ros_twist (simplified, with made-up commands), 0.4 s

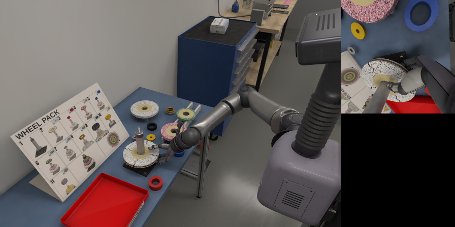R 565 -66 60, 94 32 -12, -11 -4 -99, 27, tips 13 20 104, 18 59 105, 3 59 106, -11 60 102. Base. Camera 140 557 806, 38 -71 -59, -88 -47 0

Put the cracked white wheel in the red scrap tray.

twist: {linear: {x: 0.000, y: 0.000, z: 0.000}, angular: {x: 0.00, y: 0.00, z: 0.00}}
gripper: {position: 0.022}
thumb: {thumb_x: 0.000, thumb_y: 0.011, thumb_z: 0.000}
index: {index_x: 0.000, index_y: -0.014, index_z: 0.002}
middle: {middle_x: 0.000, middle_y: -0.009, middle_z: -0.001}
ring: {ring_x: 0.000, ring_y: -0.012, ring_z: 0.000}
cmd_vel: {linear: {x: 0.000, y: 0.000}, angular: {z: 0.000}}
